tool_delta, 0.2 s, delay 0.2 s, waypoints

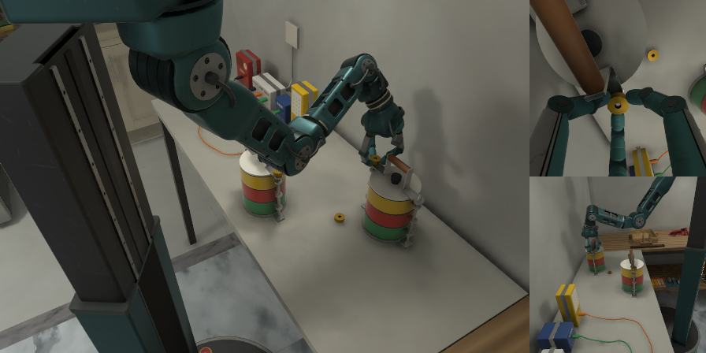R 259 679 834, 0 100 0, -93 0 38, 23, tips 0 -19 151, 18 10 152, -17 10 152. Base. Camera 860, -2 66 75, 100 4 0

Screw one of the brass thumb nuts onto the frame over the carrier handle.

R499498500500500463504t500498500i502500500m499501500 B500500500
